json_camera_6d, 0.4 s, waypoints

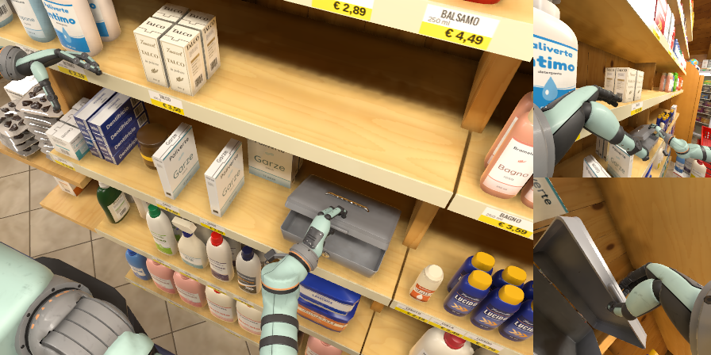R 159 96 955, 67 -14 73, 23 -90 -38, 19, tips 14 22 104, 17 54 105, 3 54 105. L -361 -170 802, 70 72 1, -71 70 -5, 81, tips 13 10 103, 18 -89 104, 3 -89 105. Camera 948, 0 -62 -79
{"right": {"position": [0.159, 0.096, 0.955], "rotation": [-0.709, -0.424, 0.564, 0.233, -0.895, -0.380], "gripper": 0.019, "thumb": [0.014, 0.022, 0.104], "index": [0.017, 0.054, 0.105], "middle": [0.003, 0.054, 0.105]}, "left": {"position": [-0.361, -0.170, 0.802], "rotation": [0.040, -0.026, -0.999, -0.714, 0.698, -0.047], "gripper": 0.081, "thumb": [0.013, 0.010, 0.103], "index": [0.018, -0.089, 0.104], "middle": [0.003, -0.089, 0.105]}}

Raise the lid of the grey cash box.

{"right": {"position": [0.160, 0.091, 0.952], "rotation": [-0.710, -0.413, 0.570, 0.241, -0.903, -0.354], "gripper": 0.004, "thumb": [0.013, 0.038, 0.099], "index": [0.017, 0.041, 0.101], "middle": [0.004, 0.050, 0.103]}, "left": {"position": [-0.361, -0.170, 0.802], "rotation": [0.039, -0.025, -0.999, -0.714, 0.699, -0.045], "gripper": 0.081, "thumb": [0.013, 0.010, 0.103], "index": [0.018, -0.089, 0.104], "middle": [0.003, -0.089, 0.105]}}
